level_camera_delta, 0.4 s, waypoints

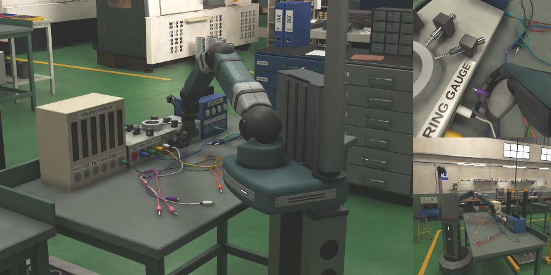R -117 739 2371, -54 82 -16, 56 50 66, 0, tips 14 36 105, 19 57 108, 7 45 62. Base. Camera 767, 0 28 96, 100 0 0

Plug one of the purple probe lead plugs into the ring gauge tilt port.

R495499501497501499500t503507496i502488493m500500500 B500500499
